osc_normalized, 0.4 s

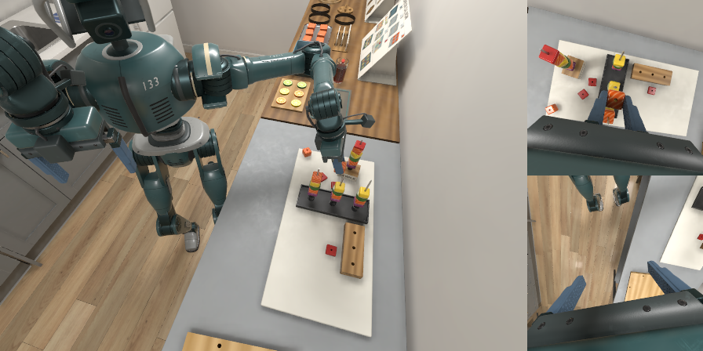R 416 -2 1292, 0 0 -100, 0 100 0, 110. L 346 532 1089, 17 33 -93, 89 -45 0, 28. Base. Camera 742 250 1659, -57 9 -81, 18 98 -1

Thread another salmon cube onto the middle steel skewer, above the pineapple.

[0.000, 0.000, 0.000, 0.000, 0.000, 0.000, -1.00, 0.041, 0.080, -0.012, 0.017, -0.010, 0.000, 0.56, 0.000, 0.000, 0.000]
